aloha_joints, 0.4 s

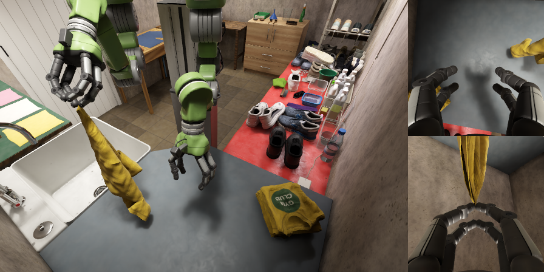R joints -35 20 62 74 124 128 50, 586 106 1394, 75 31 -59, -38 92 0, 0, tips 18 -9 146, 18 7 145, -18 6 144, -18 -5 144. L joints 20 -18 76 71 57 -140 123, 515 339 1133, 34 7 -94, -4 -100 -9, 69, tips 18 43 147, 18 -42 146, -18 -42 146, -18 42 147. Torso joints 837. Base. Camera 791 536 1621, -64 -34 -69, -43 90 -5
[0.343, -0.322, 1.335, 1.242, 0.997, -2.444, 2.138, 0.55, 0.018, 0.043, 0.147, 0.018, -0.042, 0.146, -0.018, -0.042, 0.146, -0.018, 0.042, 0.147, -0.616, 0.356, 1.079, 1.286, 2.159, 2.238, 0.866, 0.00, 0.018, -0.009, 0.146, 0.018, 0.007, 0.145, -0.018, 0.006, 0.144, -0.018, -0.005, 0.144, 0.837, 0.000, 0.000, 0.000]

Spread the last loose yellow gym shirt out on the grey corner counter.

[0.343, -0.323, 1.335, 1.244, 0.997, -2.444, 2.138, 0.55, 0.018, 0.042, 0.147, 0.018, -0.043, 0.146, -0.018, -0.043, 0.146, -0.018, 0.042, 0.147, -0.615, 0.359, 1.079, 1.282, 2.152, 2.239, 0.868, 0.00, 0.018, 0.002, 0.141, 0.018, -0.009, 0.138, -0.018, -0.008, 0.138, -0.018, 0.009, 0.137, 0.837, 0.000, 0.000, 0.002]
